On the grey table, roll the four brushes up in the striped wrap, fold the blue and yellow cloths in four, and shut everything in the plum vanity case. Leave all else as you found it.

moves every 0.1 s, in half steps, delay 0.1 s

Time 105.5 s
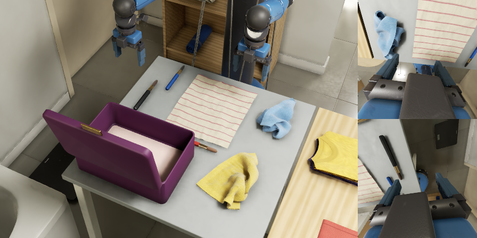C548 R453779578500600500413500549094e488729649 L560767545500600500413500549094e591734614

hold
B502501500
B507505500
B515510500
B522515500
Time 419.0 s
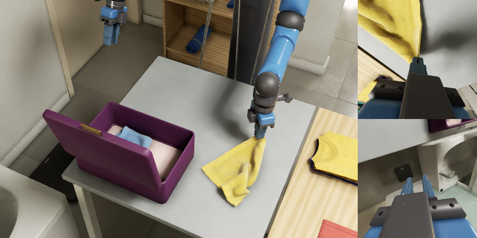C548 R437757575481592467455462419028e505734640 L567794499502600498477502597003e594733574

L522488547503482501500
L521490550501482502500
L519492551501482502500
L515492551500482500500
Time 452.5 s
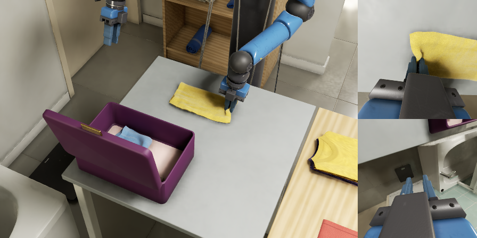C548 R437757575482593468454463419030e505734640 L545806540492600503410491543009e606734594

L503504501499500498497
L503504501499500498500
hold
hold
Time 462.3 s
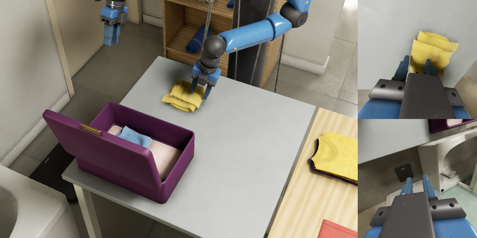C548 R437757575482593468454463419030e505734640 L517799552481598502408482536043e599734587

L500522496
L500520496500498500500
L500516496
L501512497
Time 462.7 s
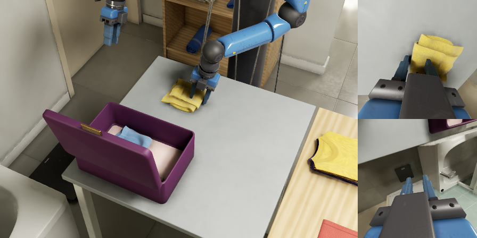C548 R437757575482593468454463419030e505734640 L517804551482598502408482535043e598734586

hold
L500504500499498498500
hold
hold
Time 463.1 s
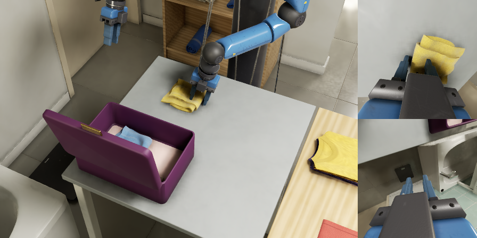C548 R437757575482593468454463419030e505734640 L517805551482598502408482534043e597734586

L497504499500500500493
L494504501
L492502502
L492502502
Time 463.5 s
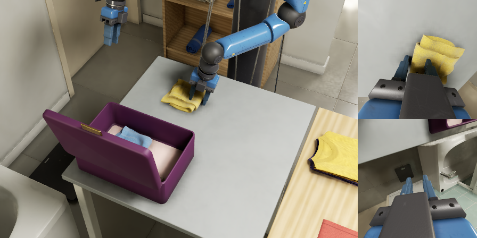C548 R437757575482593468454463419030e505734640 L516805551481598501408482534043e597734586

L493502504499500498493
L495502503499500498493
L498504501499500498493
L500504500500500500493
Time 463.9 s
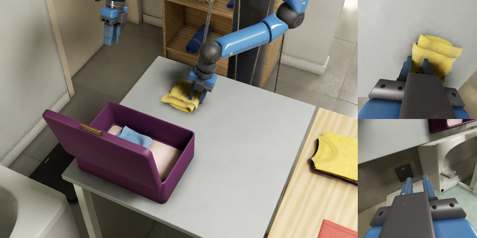C548 R437757575482593468454463419030e505734640 L514805551482598501408482534026e596734585

L501504502500500500493
L501504502500500500493
L501506502501500497493
hold
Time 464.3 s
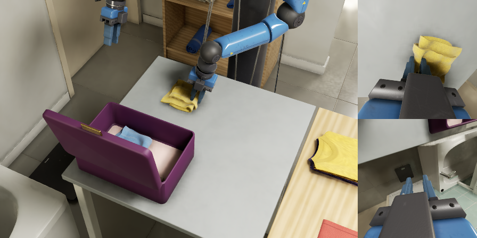C548 R437757575482593468454463419030e505734640 L515805551481598501408482534015e596734585

L501504502500500500494
hold
L501506502500500500495
hold
L503506501501500497495
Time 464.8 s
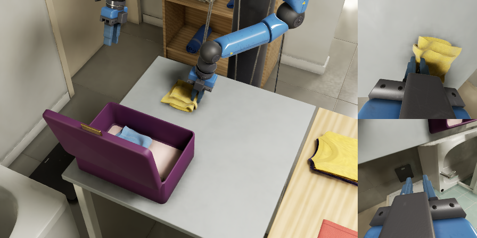C548 R437757575482593468454463419030e505734640 L514805551481598501408482534012e596734585

L503504501501500497504
L501500502
L501494502
L500482500498500501500
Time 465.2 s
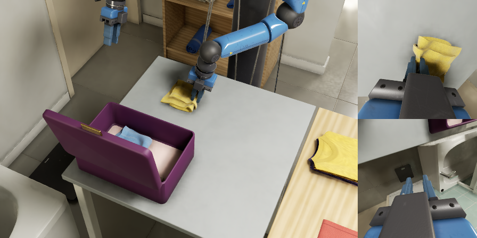C548 R437757575482593468454463419030e505734640 L514804551482598501408483534012e596734585

L499466498
L496452497496500500500
L495442496496500500500
L494438494497502502500
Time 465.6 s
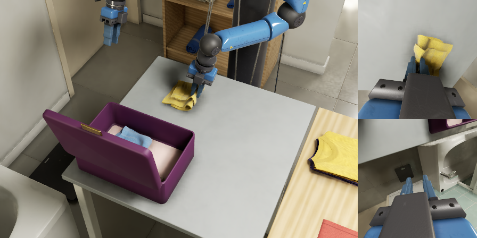C548 R437757575482593468454463419030e505734640 L514794551481598498408483535012e597734586

L492438491497502502500
L489440485494502501500
L488440482492502502500
L487440480492502502500
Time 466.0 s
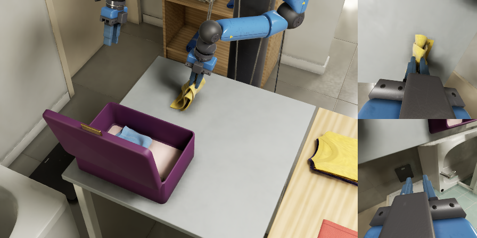C548 R437757575482593468454463419030e505734640 L512782548480598495409483537012e596734585

L486442478494502501500
L484442475494502501500
L483444473492502502500
L481448470492502502500
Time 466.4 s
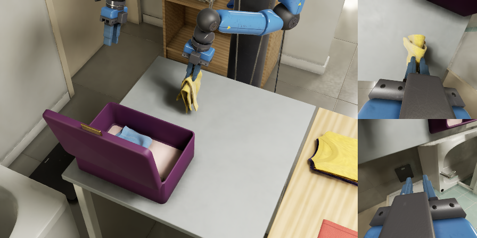C548 R437757575482593468454463419030e505734640 L509769543478597490409483539012e591734583

L479450466494502501500
L477454463496502500500
L475458459496502500500
L473462456496502500500
